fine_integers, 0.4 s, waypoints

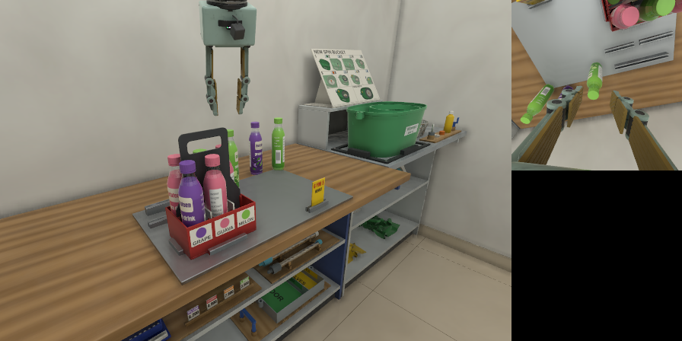R 526 -725 292, 31 -13 -94, 40 92 1, 56. Camera -124 -317 383, 74 -57 -35, -62 -79 -3
52564,-72456,29212,5730,27463,-912,5643

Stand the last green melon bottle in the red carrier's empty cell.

56959,-74887,25725,6697,27059,-1257,5642
